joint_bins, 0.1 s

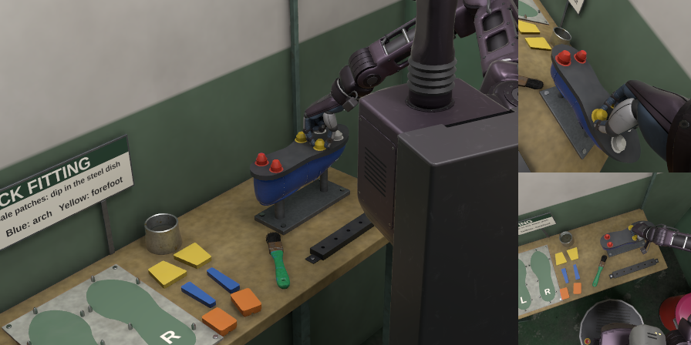R joints 111 31 -131 106 74 -26 43, 515 -37 160, -1 0 -100, 72 70 -1, 8, tips 12 25 104, 13 54 105, 6 36 56, -8 33 50, -17 33 46. Torso joints 700. Base. Camera -838 569 959, 82 -28 -50, -35 -93 -5

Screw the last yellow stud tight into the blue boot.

122 124 137 134 113 95 173 0 128 128 128 128 128 128 128 128 128 128 128 128 128 128 128 128 128 128 128
